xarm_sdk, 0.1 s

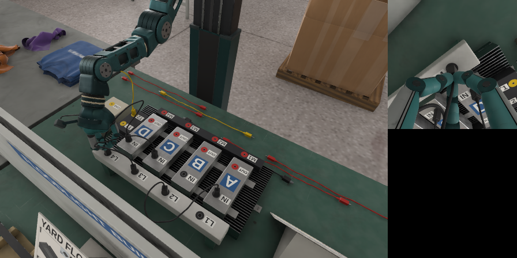R 668 68 168, 1 0 -100, -93 -37 -1, 2, tips 0 -8 151, 8 5 153, -9 5 154. Base. Camera 918 548 769, -57 -36 -74, -55 83 3
arm.set_servo_cartesian([668.1, 67.8, 168.0, -179.6, 0.0, -68.6])
arm.set_gripper_position(11)
arm.move_thumb(0.0, -7.6, 151.4)
arm.move_index(8.4, 4.9, 153.3)
arm.move_middle(-9.0, 5.2, 154.1)
base.move(0.0, 0.0, 0.0)

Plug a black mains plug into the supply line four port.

arm.set_servo_cartesian([668.3, 68.0, 151.5, -180.1, 0.0, -68.6])
arm.set_gripper_position(235)
arm.move_thumb(0.0, 19.0, 132.7)
arm.move_index(-28.6, -16.1, 118.3)
arm.move_middle(28.5, -16.8, 118.6)
